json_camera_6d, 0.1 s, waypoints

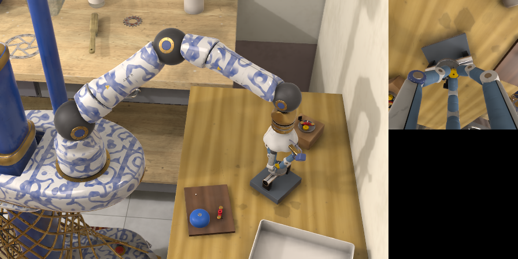R 232 98 1549, 1 71 71, -100 -2 3, 13, tips 0 -14 146, 13 8 146, -12 7 146. Base. Camera 2143, 0 -71 -71
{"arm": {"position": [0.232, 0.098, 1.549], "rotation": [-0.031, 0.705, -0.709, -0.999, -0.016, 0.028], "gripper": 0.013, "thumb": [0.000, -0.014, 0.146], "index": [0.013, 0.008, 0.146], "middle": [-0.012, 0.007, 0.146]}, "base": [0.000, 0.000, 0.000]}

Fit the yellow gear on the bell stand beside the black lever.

{"arm": {"position": [0.232, 0.099, 1.549], "rotation": [-0.020, 0.704, -0.710, -1.000, -0.004, 0.024], "gripper": 0.000, "thumb": [0.000, -0.008, 0.144], "index": [0.008, 0.004, 0.143], "middle": [-0.006, 0.004, 0.144]}, "base": [0.001, 0.000, 0.000]}
